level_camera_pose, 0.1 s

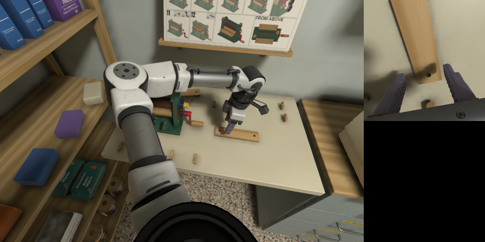R 184 553 449, -11 99 2, -18 0 -98, 58. Base. Head 10 50. Camera 605, 0 76 65, 100 0 0
R546638362489599502482500402058 B500500500 E500500

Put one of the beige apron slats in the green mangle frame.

R555640360498600500482499402058 E499500
